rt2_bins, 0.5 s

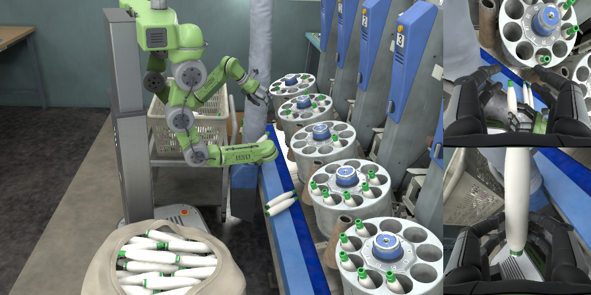R 441 -31 660, 14 81 -57, 65 -51 -57, 33, tips 19 -24 146, 18 25 146, -18 22 145, -18 -24 146. L 535 67 892, 70 -11 -70, 20 -92 35, 53, tips 18 35 147, 18 -34 146, -18 -35 147, -18 35 147. Base. Camera -262 -1367 1566, 33 80 -50, 93 -36 3

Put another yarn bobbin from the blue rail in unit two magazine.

0 102 141 159 185 108 164 218 128 128 128 128 128 128 128 128 128 128 128 128 69 118 96 112 158 90 147 128 128 128 128 128 128 128 128 128 128 128 128 128 128 128
